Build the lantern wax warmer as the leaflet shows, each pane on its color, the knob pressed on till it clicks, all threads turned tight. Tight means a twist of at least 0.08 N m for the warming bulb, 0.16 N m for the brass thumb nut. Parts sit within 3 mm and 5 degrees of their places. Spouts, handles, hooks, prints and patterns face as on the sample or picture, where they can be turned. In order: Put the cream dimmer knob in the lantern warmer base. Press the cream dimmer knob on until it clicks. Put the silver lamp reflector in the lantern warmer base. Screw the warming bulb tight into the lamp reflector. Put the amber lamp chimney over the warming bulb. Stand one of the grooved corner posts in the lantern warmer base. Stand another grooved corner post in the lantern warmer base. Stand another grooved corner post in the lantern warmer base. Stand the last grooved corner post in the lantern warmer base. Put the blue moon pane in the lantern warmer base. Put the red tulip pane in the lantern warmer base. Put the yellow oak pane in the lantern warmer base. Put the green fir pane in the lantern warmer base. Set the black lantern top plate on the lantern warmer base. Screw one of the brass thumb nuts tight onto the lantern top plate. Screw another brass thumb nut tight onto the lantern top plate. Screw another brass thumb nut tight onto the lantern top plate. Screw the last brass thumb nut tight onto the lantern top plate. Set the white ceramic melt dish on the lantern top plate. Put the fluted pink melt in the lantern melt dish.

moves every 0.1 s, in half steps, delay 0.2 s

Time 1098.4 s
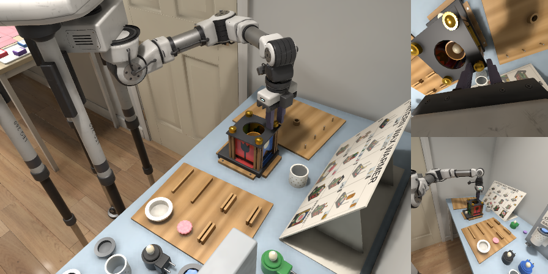C541 R542655433500600499580500560033e510612517

hold
R500500500500454500500
R500500500501408502500
R500500500501384502500
R499500498500382500500
R500500500500382500500
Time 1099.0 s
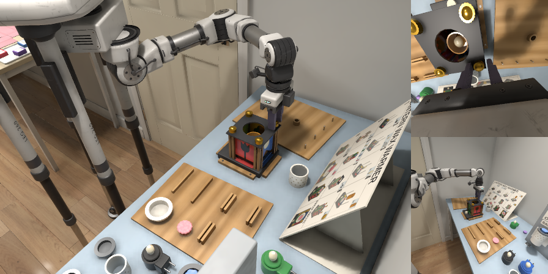C541 R542655433500600500550500587033e510610517

R500500500498382501500
R500500500498382501500
R500500500500382500500
R500500500500382500500
R500500500500382500500
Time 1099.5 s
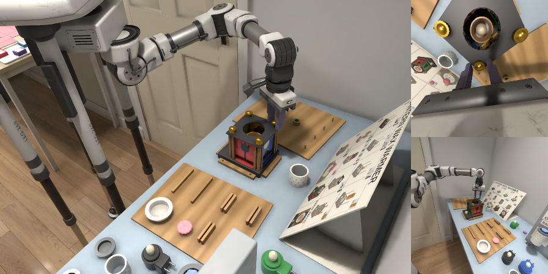C541 R542655433500600500450500587033e509606517

R498500501500384500500
R500500500498384501500
R500500500498382501500
R500500500500382500500
R500500500500382500500
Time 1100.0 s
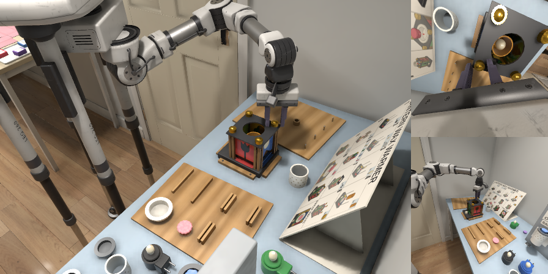C541 R542655433500600500400500502033e508600517

R500500500500382500500
R500500500500382500500e493478498
R500500500500382500500
R500500500500382500500e495482496
R500498500500384500500e500500503
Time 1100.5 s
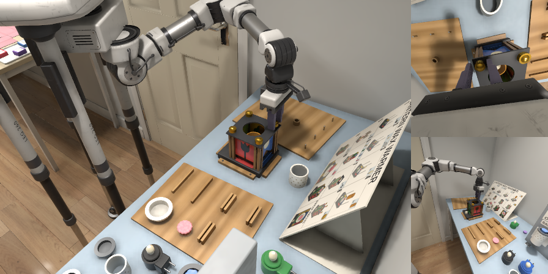C541 R542655433501600500448500414033e506593516

R500500500500384500500
R500500500500382500500e497494500
R500500500500382500500e501506502
R500500500498382501500
R500500500500382500500e497492500
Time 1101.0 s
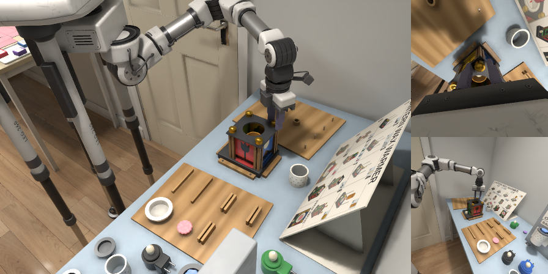C541 R542655433501600500547500412033e505591516

R500500500500390500500e501504502
R499500498500430500500
R500500500500470500500
R500500500
R500500500500500500467
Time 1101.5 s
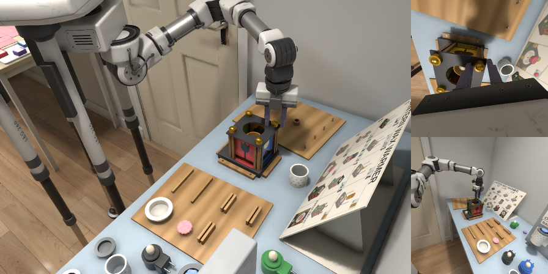C541 R542655433501600500597499475033e505592516

hold
hold
hold
hold
hold
hold
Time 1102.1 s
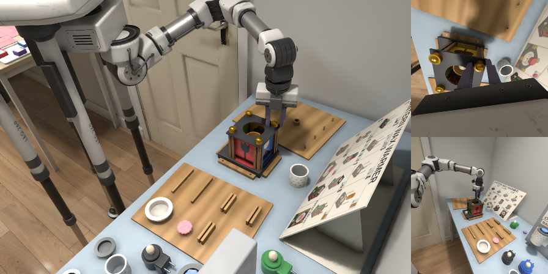C541 R542655433501600500597499476029e505591516

hold
R500500500500544500500
R500500500500588500500e508530504
R500500500500610500500
R500500500500612500500
R500500500500612500500
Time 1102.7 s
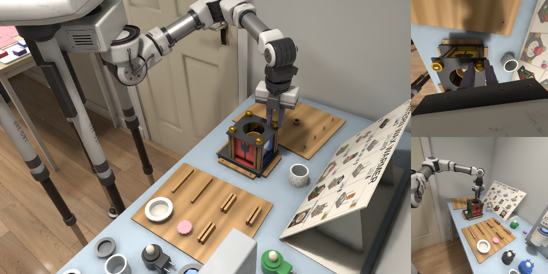C541 R542655433500600500586500449022e506594516

R500500500500612500500
R500500500500612500500
R500500500499614498500
R500500500499614498500
R500498500502612499500
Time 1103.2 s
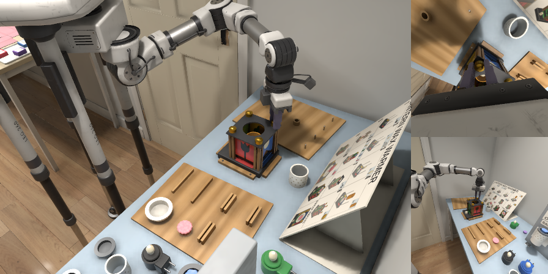C541 R542655433500600500515500401022e508600517

R501498502502612499500
R501498502500612500500
R501498502500612500500
R501498502500612500500
R501498502499612498500
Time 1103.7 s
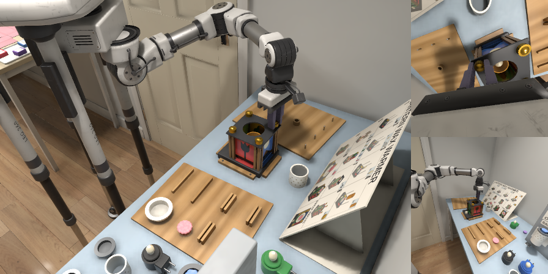C541 R542655433500600500419500441022e509605517

R501498502499612498500e503522500
R501498502502612499500
R501498502502612499500
R501498502500612497500
R501498502499612498500
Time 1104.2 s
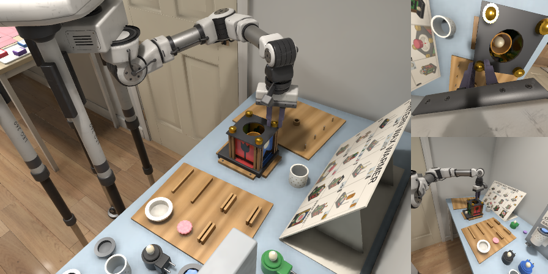C541 R542655433500600500406500535022e510610517

R501498502500612500500e498492501
R501498502502612499500e497480502
R501498502502612499500
R501498502502612499500
R503498500500614500500
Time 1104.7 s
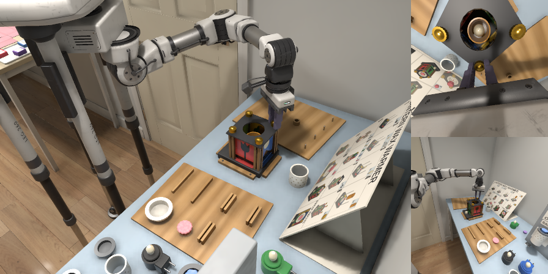C541 R542655433500600500478500597022e510610517

R501498502500608500500
R500498503500570500500
R500500503500530500500
hold
hold
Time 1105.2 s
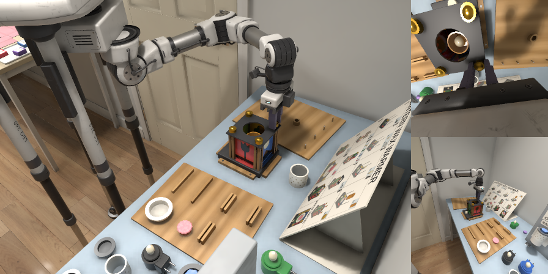C541 R542655433500600500560500580022e510612516

R501500502502500499512
hold
hold
hold
hold
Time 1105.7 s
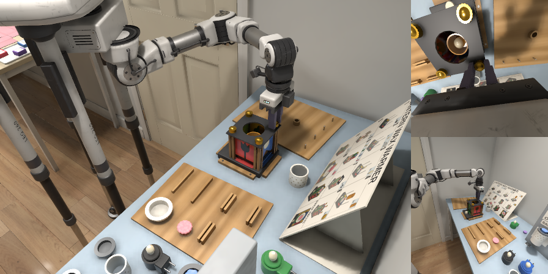C541 R542655433500600500563500578023e510612516

hold
R500486500
R499472498
R490460493e496462498
R475462487500500500483e494448495
R452476473e496456491
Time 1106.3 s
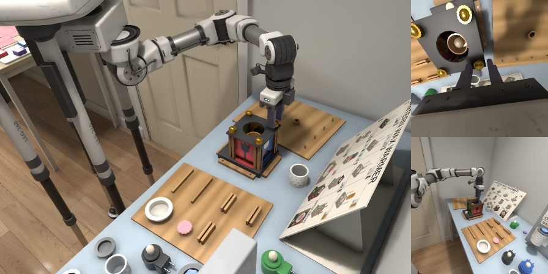C541 R542652433501600500563499578034e510610516

R430494460
R413504451
R407510447
R407514450
R409520449
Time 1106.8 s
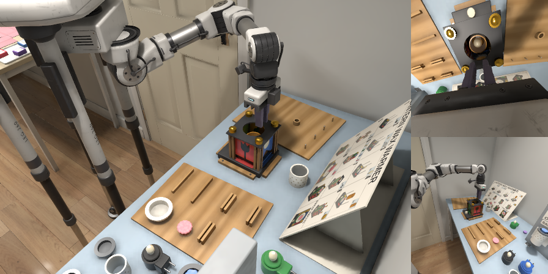C541 R529648425501600500563499578017e510602513

R409524449
R409528449
R409528449
R409528449500500503500
R409526449
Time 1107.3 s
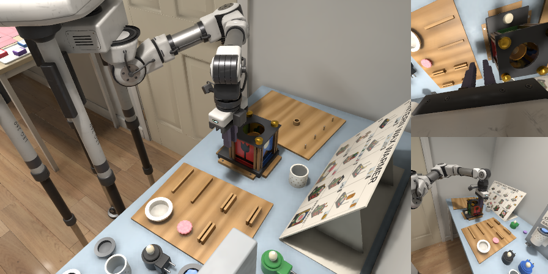C541 R505653411501600500563499578017e514601501

R411526449
R411528449
R411528449
R409528449
R409526449
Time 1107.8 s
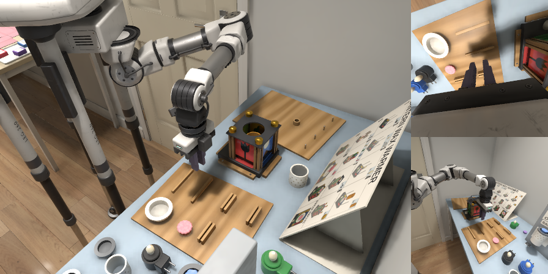C541 R485659399500600500562500578017e517601481

R413526451
R421526455
R440532468
R461538479
R484538489
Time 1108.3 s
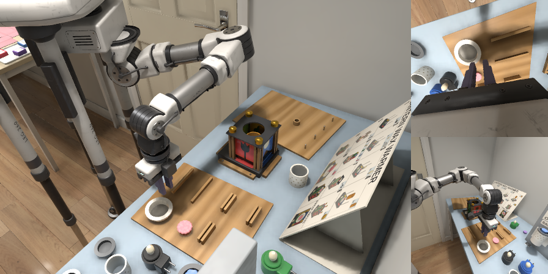C541 R460667384500600500563500578017e515601456

R494530495
R500516500
hold
hold
hold
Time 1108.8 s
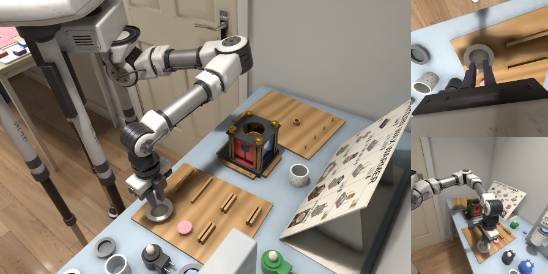C541 R455675381500600500562500578017e514605449

hold
R499510498
R499522498
R499532498
R502536499500498500500
R502532499
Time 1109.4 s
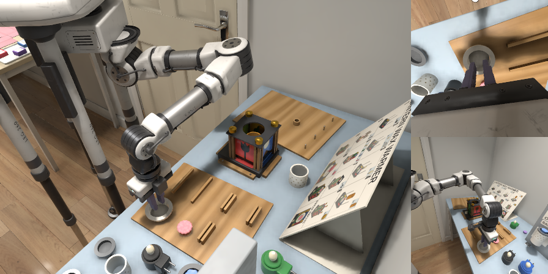C541 R455678381500600500563500578017e514606449

R500524500500500500525
R499514498
R500506500
R500502500
R500502500
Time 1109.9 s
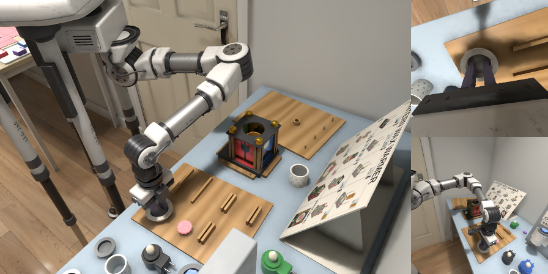C541 R455684381500600500562500578021e514609448

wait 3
R500500500
R500488500
R501472502
R508454507
R521444514
